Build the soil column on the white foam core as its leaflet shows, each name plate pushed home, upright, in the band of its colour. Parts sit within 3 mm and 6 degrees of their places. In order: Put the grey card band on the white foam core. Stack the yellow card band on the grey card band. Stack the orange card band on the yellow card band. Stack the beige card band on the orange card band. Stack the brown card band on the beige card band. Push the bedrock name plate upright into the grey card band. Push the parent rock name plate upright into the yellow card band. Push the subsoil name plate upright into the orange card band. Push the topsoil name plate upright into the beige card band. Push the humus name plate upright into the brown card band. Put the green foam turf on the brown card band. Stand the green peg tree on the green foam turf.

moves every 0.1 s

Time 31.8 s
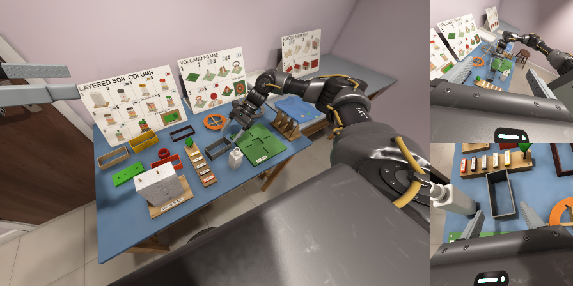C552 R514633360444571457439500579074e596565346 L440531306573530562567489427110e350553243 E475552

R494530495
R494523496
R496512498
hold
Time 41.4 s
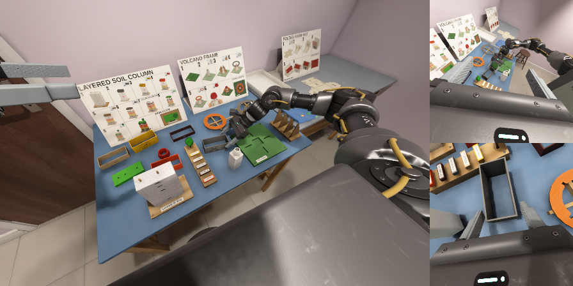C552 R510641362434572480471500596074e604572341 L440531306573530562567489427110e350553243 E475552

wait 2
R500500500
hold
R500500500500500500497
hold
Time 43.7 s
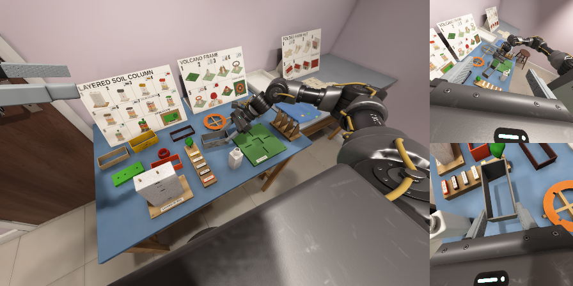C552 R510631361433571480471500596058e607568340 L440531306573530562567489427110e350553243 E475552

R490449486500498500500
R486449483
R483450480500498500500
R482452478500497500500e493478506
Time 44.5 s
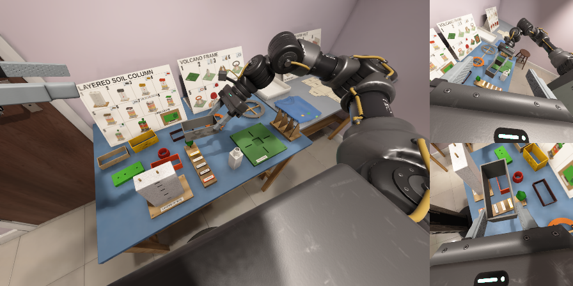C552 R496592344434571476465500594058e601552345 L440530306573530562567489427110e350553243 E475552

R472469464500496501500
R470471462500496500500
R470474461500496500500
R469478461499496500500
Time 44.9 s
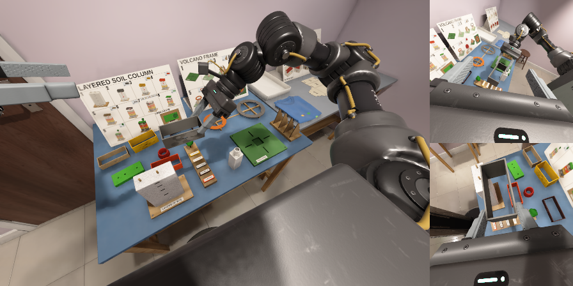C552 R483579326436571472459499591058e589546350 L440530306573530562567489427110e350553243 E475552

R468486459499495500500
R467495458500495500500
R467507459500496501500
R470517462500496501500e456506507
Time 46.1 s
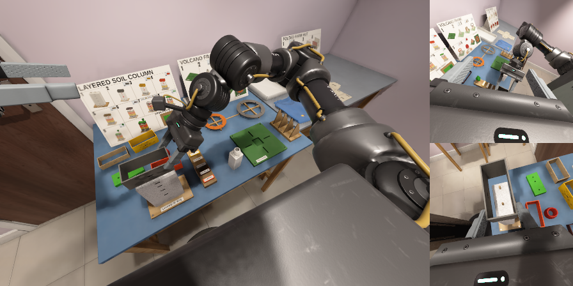C552 R463586302439571466452500587058e557548356 L440531306573530562567489427110e350553243 E475552

R500520501500500501500
R500523501
R500520501
R500525500500500500500
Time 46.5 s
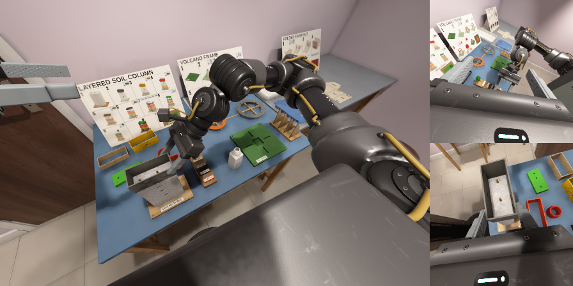C552 R463595302438571466451499587058e558555356 L440531306573530562567489427110e350553243 E475552

R500534499
R500543500
R500546500e505537494
R501549500e507537492
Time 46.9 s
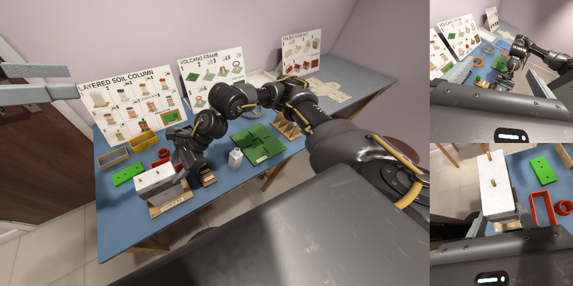C552 R463613302438571466451500587058e559569354 L440531306573530562567489427110e350553243 E475552

R501548500
R501549500
R500546500
R500538500
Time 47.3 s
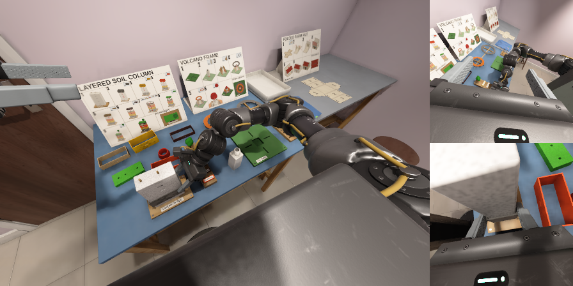C552 R463633302438571466451500587058e562584350 L440531306573530562567489427110e350553243 E475552

R500527500
R501514500
hold
hold
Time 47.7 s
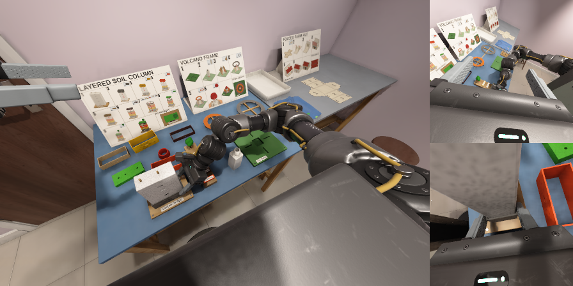C552 R463638302438571466452500587058e564589348 L440531306573530562567489427110e350553243 E475552

hold
R500501500500500500516
hold
hold
hold
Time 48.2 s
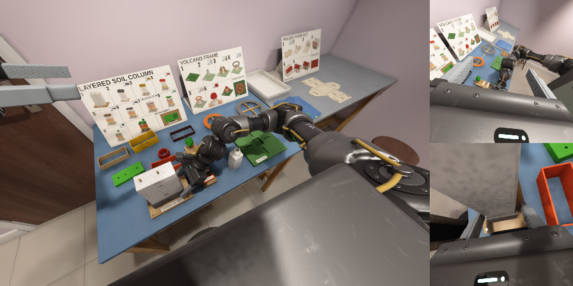C552 R463638302438571466452500588074e564590347 L440531306573530562567489427110e350553243 E475552

hold
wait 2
R510494505 L496511506499500501464
R520487510 L491524512498501503500
R529479516 L486536518498501505500
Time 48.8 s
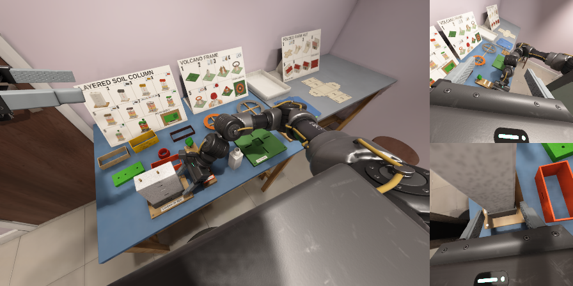C552 R467636304438571466452499588074e568587348 L438535308573532561567489426096e350556243 E475552

R534473518 L483543522497501506500
R535468518 L481547523497501506500
R534466516 L481547523497501506500
R533464515e536464498 L481547523497501506500
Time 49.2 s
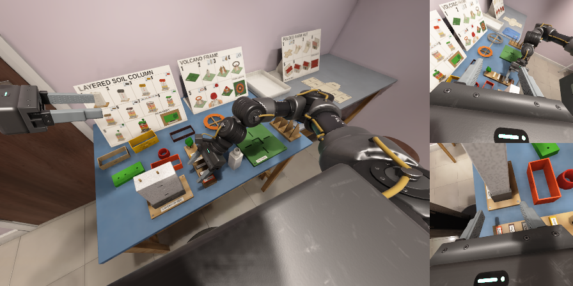C552 R480623311438571466452499588074e584576348 L431554318571540558566492425074e351565241 E475552

R533463515e535464495 L481547523497501506500
R533462515 L481547523497500506500
R533463514 L481546523497500506500
R533463514 L482546523497501506500
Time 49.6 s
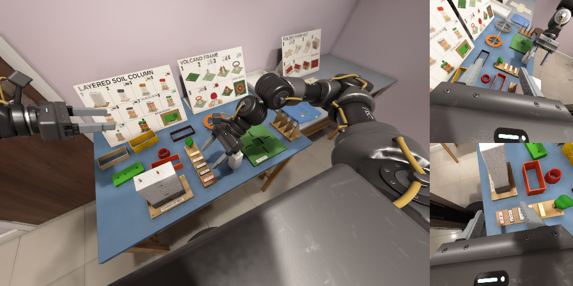C552 R494608317438571466452499588074e599562345 L423573327568549555566494425074e352572242 E475552

R532464514 L481546523497501506500
R527469513 L481546523497501506500
R521476510 L481547523497500507500
R511487506 L481548523496500507500
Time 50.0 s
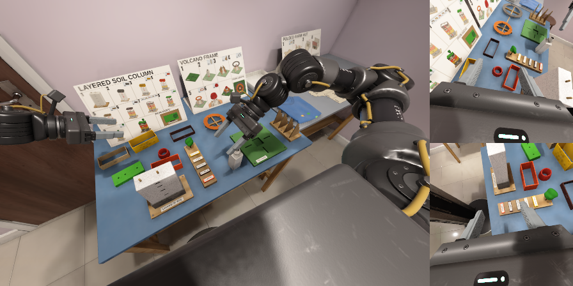C552 R505596322438571466452499588074e611554339 L416590336565555552564496424074e355576246 E475552

R504495502 L480547523497501506500
L480546524497501506500
L480546524497501507500
L481546523497500507500
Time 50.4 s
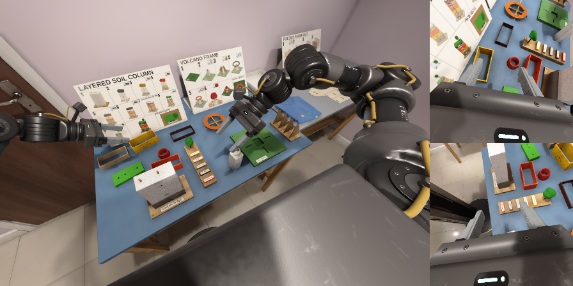C552 R507594323438571466452499588074e612554338 L407612347560564547563498422074e360577254 E475552

R500500500 L482545522497500506500
L484538520497500505500
L487529516498500505500
L492516509
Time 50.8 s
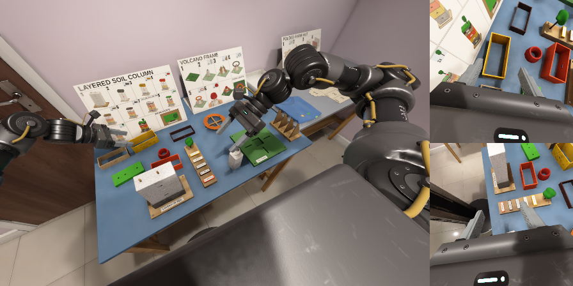C552 R507594323438571466452500588074e612554338 L400628354556570544562499422074e366577263 E475552

hold
hold
hold
hold
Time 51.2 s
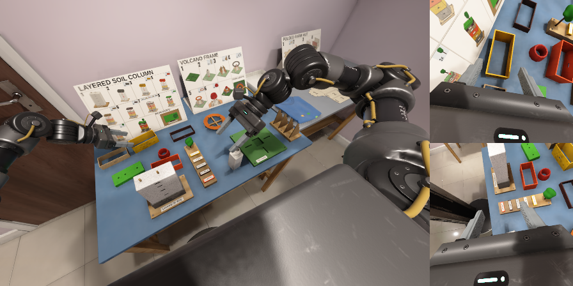C552 R507594323438571466452499587074e612554338 L399630355555571544563500422074e366577264 E475552

L503509503
L505518505
L507525507
L507527507
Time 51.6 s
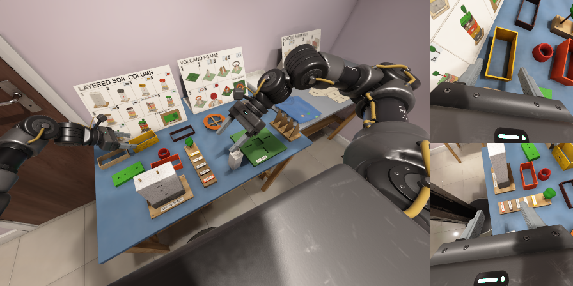C552 R507594323438571466452499588074e612554338 L401636357555571544563500422074e369580266 E475552

L507525506
L505520504
L502511502
hold
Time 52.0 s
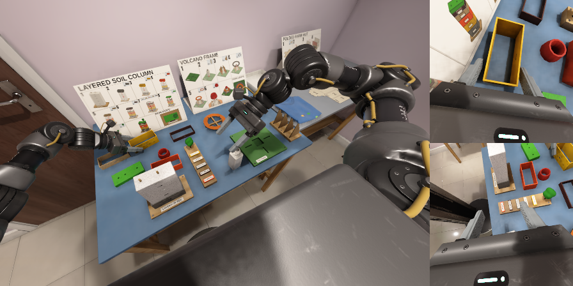C552 R507594323438571466452499588074e612554338 L403644359555571544563500422074e373583268 E475552

L500501500
hold
hold
L500500500500500500497
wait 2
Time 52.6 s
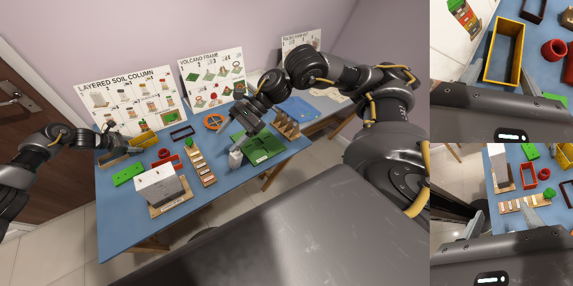C552 R507594323438571466452499588074e612554338 L403644359555571544563500422074e373583268 E475552

L500499499500500500497
hold
L500500500500500500497
hold
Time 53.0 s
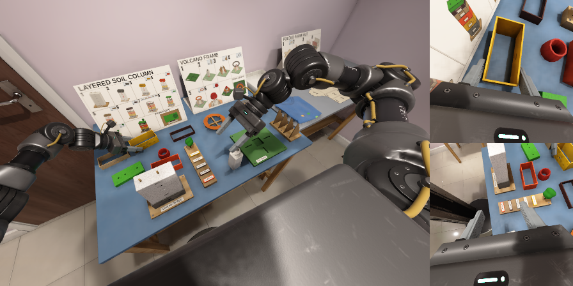C552 R507594323438571466452499588074e612554338 L403644359555571544563500422065e373583268 E475552

L500500500500500500497
hold
L500500500500500500497
hold
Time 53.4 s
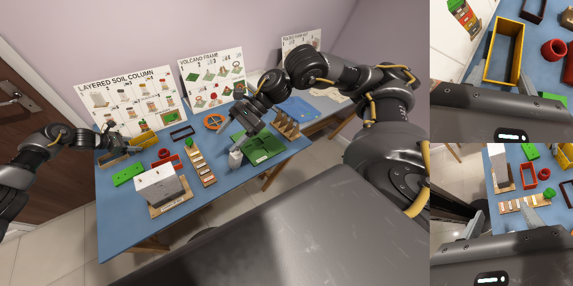C552 R507594323438571466452499588074e612554338 L403644359555571544563500422059e373583268 E475552

L500500500500500500497
hold
L500500500500500500497
L500492499
L500479499
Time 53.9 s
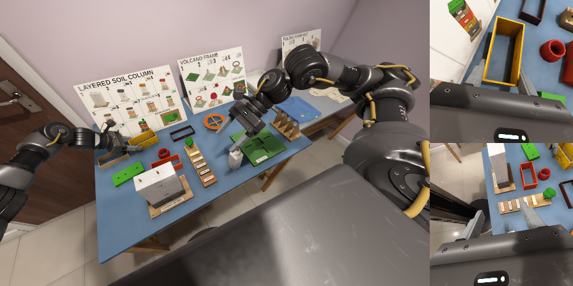C552 R507594323438571466452500588074e612554338 L403643359555571544563500422058e372583268 E475552

L502465494
L506457485500501500500
L511456474500502500500
L514460465500503500500
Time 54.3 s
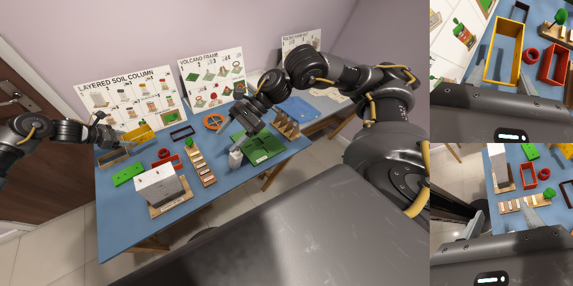C552 R507594323438571466452500587074e612554338 L406625352555571544562500421058e365578262 E475552

L517465460500503499500
L518468457500503499500e483501473
L518468457500503499500e483494474
L518469457500504500500e482485475
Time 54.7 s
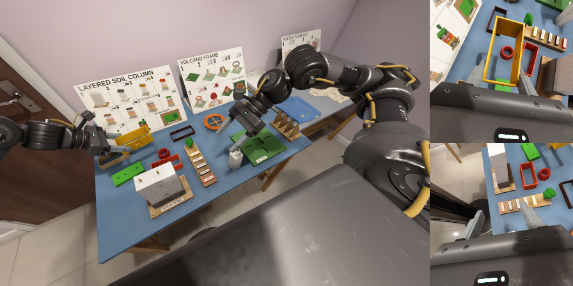C552 R507594323438571466452500587074e612554338 L413612335557571542559501419058e357577250 E475552

L519468456499504499500e483482476
L519468456499504499500e487487479
R500500500 L520469457499504499500e490488483
L522470457500504500500e489481482
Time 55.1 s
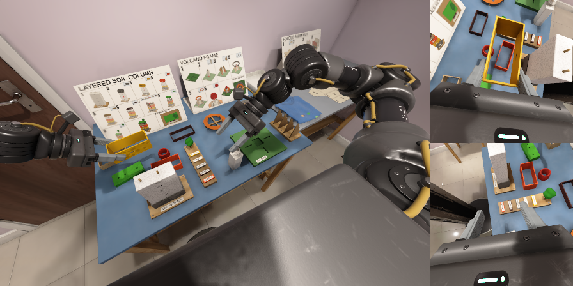C552 R507594323438571466452499587074e612554338 L420601319559571539556500417058e352571241 E475552

L524472457500504500500e489476483
L528474457499504499500e492478488
L533479460499504499500
L539486464499504499500
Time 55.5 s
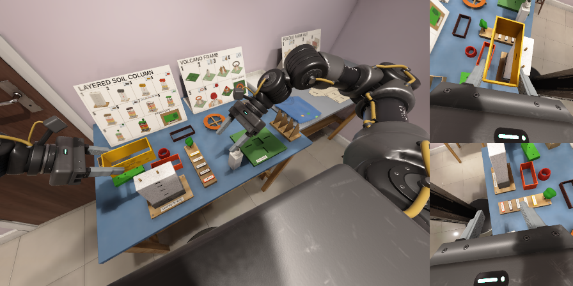C552 R507594323438571466452499587074e612554338 L433590300560571537551501414058e348562236 E475552

L536493472
L525498485500502499500
L515501494
L510503497
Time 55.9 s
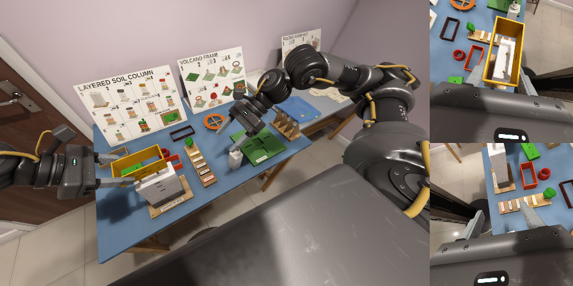C552 R507594323438571466452500587074e611554338 L442589294561571536550501413058e350561241 E475552

L510503497499502500500e502493507
L513502497500503500500e498470503
L510502497500501500500e495450492
Le495458489
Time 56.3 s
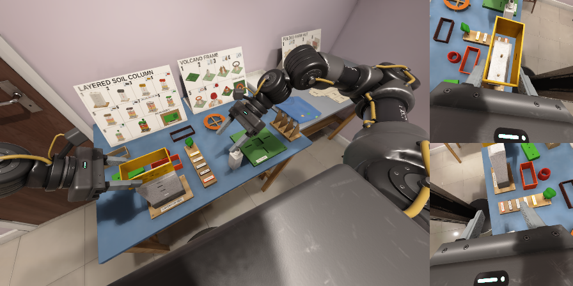C552 R507594323438571466452500587074e611554338 L446591293562571534548500412058e349551241 E475552

hold
hold
hold
hold
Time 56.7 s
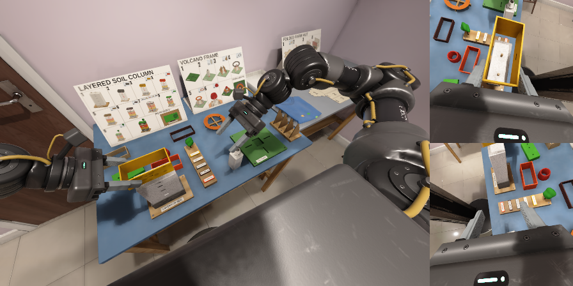C552 R507594323438571466452500588074e612554338 L446590293562571534548500412058e349546240 E475552

L502510501
L503519501500499500500
L502521501
L500519501
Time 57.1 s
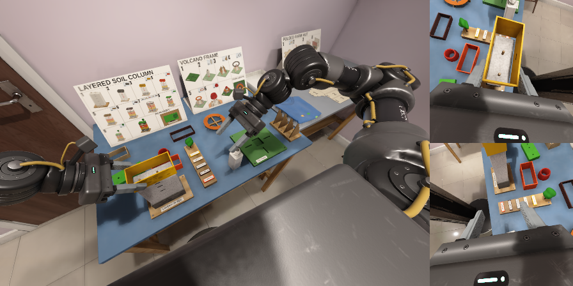C552 R507594323438571466452500588074e612554338 L447597293562571534549500413058e349551241 E475552

L500524500
L500533500
L500541500
L500545500e501532494
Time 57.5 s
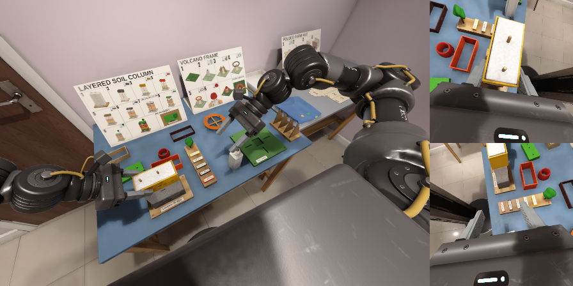C552 R507594323438571466452499588074e612554338 L447612293562571534549500413058e350562240 E475552

L500546500
L500544499
L499537499
L499527500
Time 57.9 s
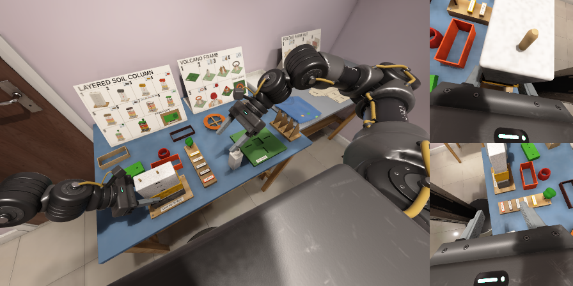C552 R507594323438571466452499588074e612554338 L447628293562571534549500413058e351574237 E475552

L499514500
hold
hold
L500501500500500500516
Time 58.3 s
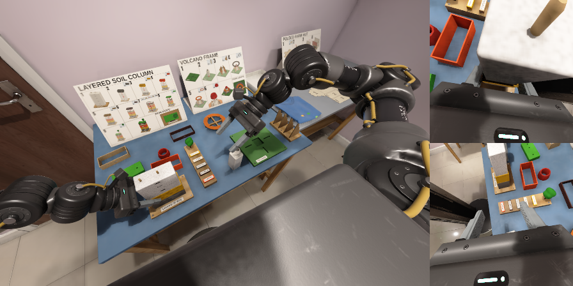C552 R507594323438571466452499588074e611554338 L447630293562571535549500413058e351577236 E475552

hold
hold
hold
L501499500
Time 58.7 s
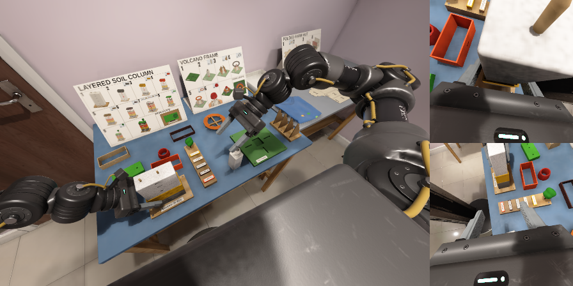C552 R507594323438571466452500588074e612554338 L447630293562571535549500413074e351577236 E475552

hold
hold
hold
L488493493
L476486487
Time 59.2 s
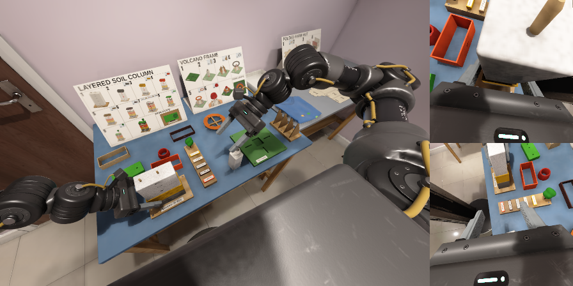C552 R507594323438571466452499588074e612554338 L447630293562571535549500413074e351576234 E475552

L467479483499500502500
L465478486498501505500
L465485509496501508500
L469495535494501510500e503477529
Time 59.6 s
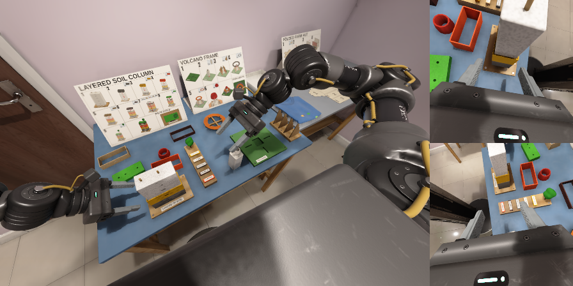C552 R507594323438571466452499587074e612554339 L433622288559574533548501412074e346566226 E475552

L475503551493502511500
L482507554494502511500
L498514551494501511500
L512518547495501511500
